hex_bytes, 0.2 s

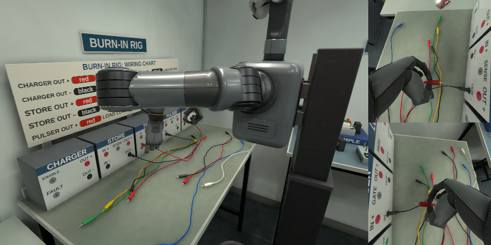R 21 368 1035, -55 84 -6, 77 53 35, 0, tips 17 34 107, 25 56 108, 6 45 63, -14 43 56. L -154 381 768, -26 84 49, -14 -53 84, 0, tips 15 -35 107, 25 -56 109, 6 -46 63, -14 -43 56. Base. Camera 495, 0 33 94, 100 0 0

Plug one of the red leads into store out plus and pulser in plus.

8197668EA885740748FFF80080080080080080080080080080080080081F85A88376670B92EFFF800800800800800800800800800800800800800800800
